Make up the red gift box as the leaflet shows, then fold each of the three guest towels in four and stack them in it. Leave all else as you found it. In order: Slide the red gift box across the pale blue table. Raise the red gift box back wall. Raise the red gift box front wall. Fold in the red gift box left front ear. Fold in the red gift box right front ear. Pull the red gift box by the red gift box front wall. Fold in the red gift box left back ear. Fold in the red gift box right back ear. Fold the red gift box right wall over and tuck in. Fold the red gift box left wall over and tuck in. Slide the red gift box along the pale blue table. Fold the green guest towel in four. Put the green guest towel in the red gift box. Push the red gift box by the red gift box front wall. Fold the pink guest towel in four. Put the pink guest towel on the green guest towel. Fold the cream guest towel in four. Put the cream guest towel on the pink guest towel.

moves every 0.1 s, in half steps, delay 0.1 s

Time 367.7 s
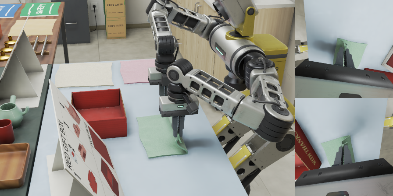C528 R513669552500600500599500514004e512604623 L520670500501600500401501485005e578635464

R469524497 L471524496
R473528496 L473528496
R478532495 L479532497
R482532497 L483534498
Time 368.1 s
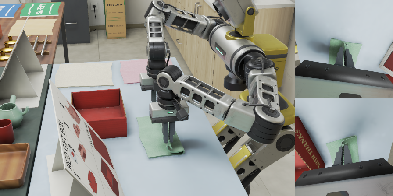C528 R506675551500600500599500514004e511609621 L514675499501600500401501485005e575637465

R486528499 L487528497e496498501
R493520501 L493520498e500498500
R497510500
R500504500 L500504500
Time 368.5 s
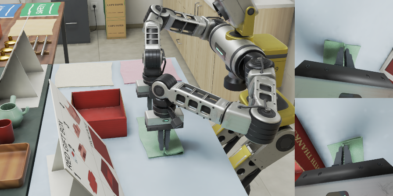C528 R504680551499600500599500514004e510611621 L512681498500600500401500485005e574638465

hold
hold
hold
R494500499500500500518 L496500498500500500517
R490500498500500500535 L490500498500500500534
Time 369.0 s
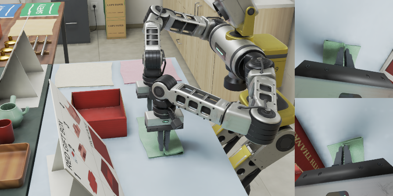C528 R504680551499600500599501514004e510611621 L511681498500600500401500485005e574638465

R487500497 L486500499
R487498497500500500507 L486498499500500500504
R490496498 L489498499
R493498498 L493498498
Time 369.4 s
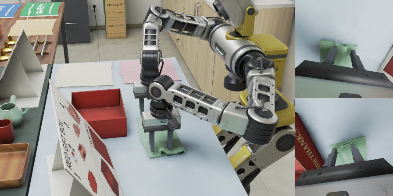C528 R501680550499600500599500514044e510612620 L508681498500600500401501485043e571638465

R497498500 L497498500
hold
hold
hold
R500498500500500500533 L500498500500500500533
